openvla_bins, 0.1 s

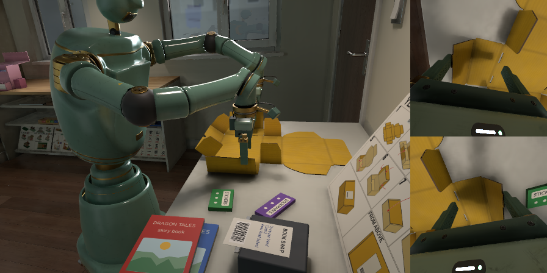R 124 48 864, 8 91 40, -23 40 -89, 95. L 209 -92 1196, 4 94 33, -24 33 -91, 105. Base. Camera 440, -6 -93 -37

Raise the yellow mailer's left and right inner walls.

129 129 128 126 128 128 129 128 129 129 130 128 127 150 128 128 128
